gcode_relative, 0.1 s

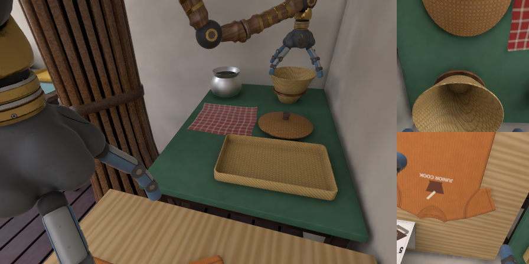R 728 -253 303, 0 0 -100, 0 100 0, 195, tips 0 -110 179, 146 0 157, 0 109 179, -146 0 157. L 401 751 222, 0 -1 -100, -15 -99 1, 195, tips 0 137 159, 138 0 162, 0 -138 162, -138 0 162. Base. Camera 975 -224 565, -69 49 -54, 60 80 -6

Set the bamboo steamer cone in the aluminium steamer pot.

T2 G91 G1 X-13.1 Y20.3 Z-0.9 A0.1 B0.0 C-0.6 S195.4
